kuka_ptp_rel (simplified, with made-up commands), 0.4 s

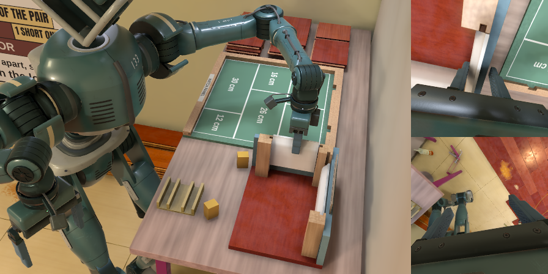R joints 139 79 -114 116 -71 108 -142, 342 -371 239, 0 0 -100, 0 -100 0, 110. L joints 100 57 -97 98 96 -89 -114, 477 294 124, 2 -3 -100, -43 90 -3, 40. Torso joints 342. Base. Camera 958 -643 1012, -50 58 -65, 76 65 0

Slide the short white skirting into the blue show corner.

L: PTP_REL {A1 -2.75, A2 -0.12, A3 -0.61, A4 0.13, A5 -1.86, A6 2.72, A7 0.23}
L: GRIP(39.0)
